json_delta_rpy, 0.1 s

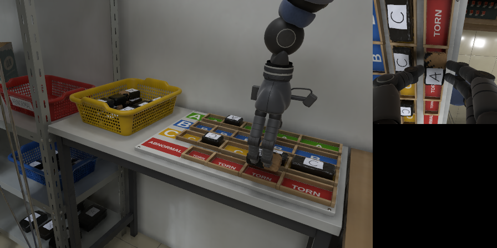R 491 -579 76, 0 -1 -100, -99 -12 0, 44, tips 0 -34 176, 15 32 178, -15 33 178. Base. Camera -123 -772 398, 76 52 -39, 59 -81 5

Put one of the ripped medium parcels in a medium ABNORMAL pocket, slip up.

{"arm": {"position": {"x": -0.8, "y": -0.4, "z": -6.7}, "rotation": {"roll": 0.0, "pitch": 0.0, "yaw": -0.2}, "grip": 0.19}}
